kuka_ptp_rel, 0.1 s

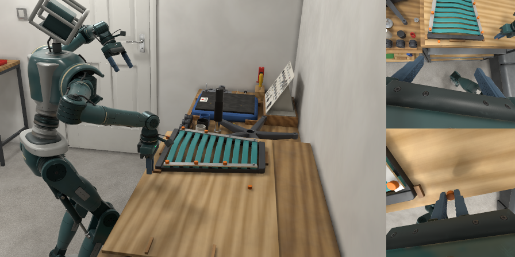R joints 83 124 -103 124 -97 72 46, 180 -515 869, 0 0 -100, -71 -71 0, 17. L joints 109 29 -71 125 -82 73 -136, 323 -36 1160, 26 -54 -80, -86 -51 7, 110. Torso joints 380. Base. Camera -542 -1752 1641, 55 74 -38, 81 -59 3

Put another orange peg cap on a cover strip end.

R: PTP_REL {A1 -0.11, A2 0.22, A3 0.83, A4 0.25, A5 0.42, A6 0.60, A7 -0.04}
R: GRIP(0.0)
L: PTP_REL {A1 0.01, A2 0.05, A3 0.04, A4 -0.02, A5 0.07, A6 0.02, A7 -0.06}
